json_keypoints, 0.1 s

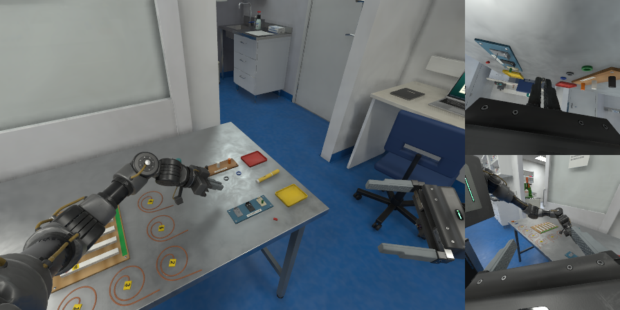R 482 -102 1131, -20 98 -7, 94 22 27, 110. L 681 323 861, 60 -51 -61, 65 76 0, 7. Camera 131 34 1463, 74 31 -60, 39 -92 0
{"right": {"points": [506.8, -219.2, 1139.7, 421.2, -116.1, 1114.1, 543.4, -88.0, 1148.6]}, "left": {"points": [608.8, 384.4, 935.0, 689.5, 333.2, 861.2, 671.9, 312.5, 861.3]}}

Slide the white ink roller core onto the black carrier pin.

{"right": {"points": [506.4, -219.4, 1140.0, 420.8, -116.3, 1114.4, 542.9, -88.2, 1148.9]}, "left": {"points": [608.3, 376.3, 939.9, 685.7, 325.4, 863.0, 674.4, 308.5, 865.6]}}
